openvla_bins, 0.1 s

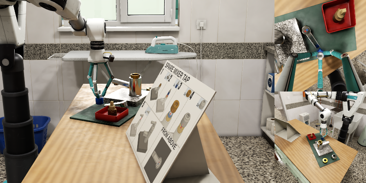R -167 14 1534, 1 96 27, -94 10 -33, 20, tips 0 -16 198, 15 9 200, -14 8 199. Camera 484, 0 -96 -27

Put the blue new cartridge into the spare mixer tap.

134 113 127 128 125 127 8 128 128 128 128 128 128 128 128 128
